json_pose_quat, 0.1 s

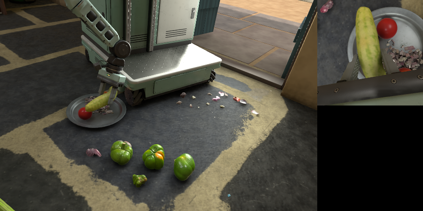R 291 -402 93, 17 -40 -90, -92 -38 0, 47. Camera 1117 -755 687, -65 51 -57, 56 82 9
{"arm": {"position": [0.291, -0.402, 0.093], "rotation": [0.121, 0.811, -0.542, 0.184], "gripper": 0.047}}

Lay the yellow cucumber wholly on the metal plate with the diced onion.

{"arm": {"position": [0.292, -0.402, 0.093], "rotation": [0.122, 0.810, -0.543, 0.183], "gripper": 0.043}}
